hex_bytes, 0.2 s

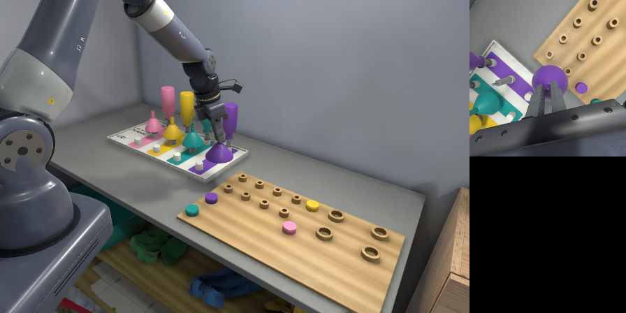R -26 402 865, 25 96 10, 40 -1 -92, 13. Base. Camera 1326, 2 47 88, 100 -4 0

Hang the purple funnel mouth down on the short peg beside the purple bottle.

8D75D077D8648046CDE6E800800800
